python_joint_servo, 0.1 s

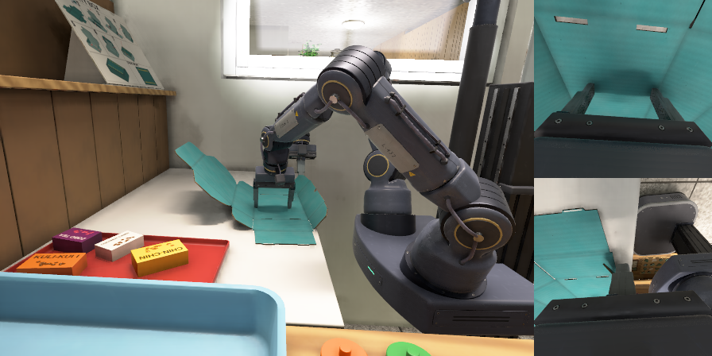R joints 47 6 8 109 3 68 -131, 304 -374 50, 0 41 -91, -100 -1 0, 0. L joints -23 52 27 88 -31 48 -27, 416 -158 17, 1 -32 -95, 100 1 0, 92. Torso joints 399. Base. Camera 462 725 323, -3 -97 -25, -100 2 3
right.servo_j([0.829, 0.105, 0.139, 1.894, 0.046, 1.194, -2.292])
right.gripper.move(0.000)
left.servo_j([-0.400, 0.910, 0.474, 1.540, -0.541, 0.840, -0.468])
left.gripper.move(0.092)
torso.move(0.399)
base.move(0.000, 0.000, 0.000)

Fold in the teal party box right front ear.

right.servo_j([0.780, 0.107, 0.171, 1.881, 0.050, 1.207, -2.215])
left.servo_j([-0.407, 0.923, 0.461, 1.555, -0.551, 0.818, -0.455])
torso.move(0.398)
